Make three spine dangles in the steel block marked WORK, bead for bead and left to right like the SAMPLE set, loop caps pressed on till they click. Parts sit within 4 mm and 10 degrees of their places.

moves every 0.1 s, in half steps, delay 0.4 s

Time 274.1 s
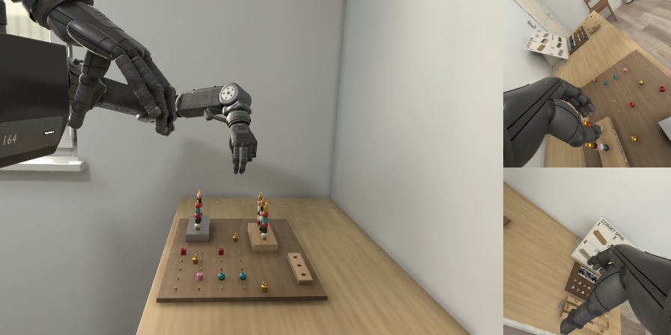C511 R465510354500600500600500491081t513490603i518589604m503590605r489590602l476588586e384486311 L491551500500600500474500597017t513475603i520446605m505445605r491467555l482467550e422516557

hold
L498504500
L498518500
L498542500
L496574500
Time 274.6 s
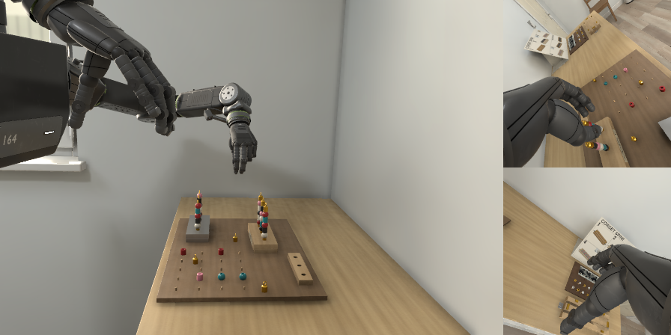C511 R465510354500600500600500491081t513490603i518589604m503590605r489590602l476588586e384486311 L491551500500600500474500597021t513478604i520444605m505443605r491467555l482467550e422516557

L498604502
L498626502
L498636502
L496636500
L496624500
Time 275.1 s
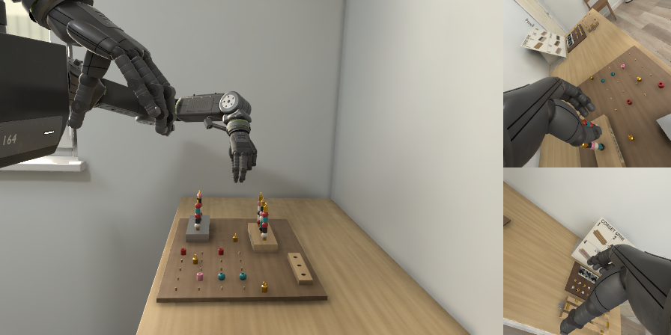C511 R465510354500600500600500491081t513490603i518589604m503590605r489590602l476588586e384486311 L491556500500600500474500597022t513478604i520444605m505443605r491467555l482467550e422518557

L496598500
L498570500
L498538500
hold
hold
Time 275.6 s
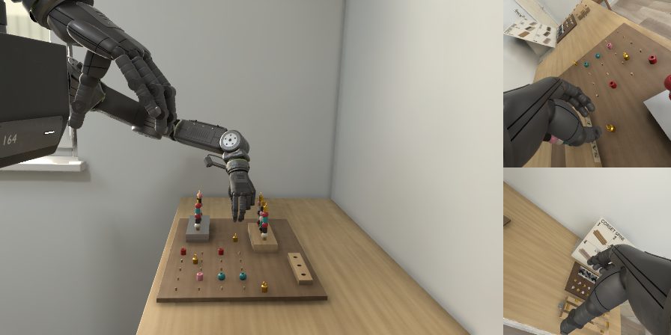C511 R465510354500600500600500491081t513490603i518589604m503590605r489590602l476588586e384486311 L491585500499600499474500597022t513478604i520444605m505443605r491467555l482467550e421527553

hold
hold
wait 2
L498498502
L498498502500502500500
hold
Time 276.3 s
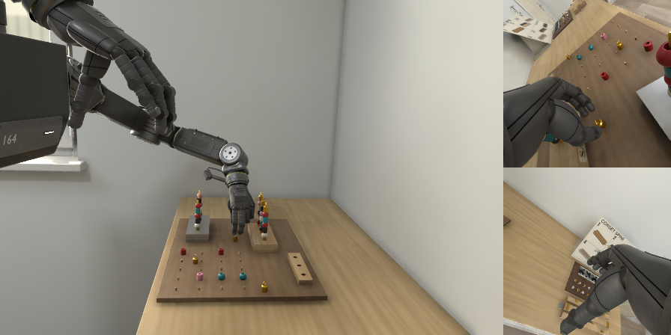C511 R465510354500600500600500491081t513490603i518589604m503590605r489590602l476588586e384486311 L491592500500600500474500597022t513478604i520444605m505443605r491467555l482467550e421531551

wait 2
L498510500
L498520498
L498530498
L498532498
L500524500
Le505500495
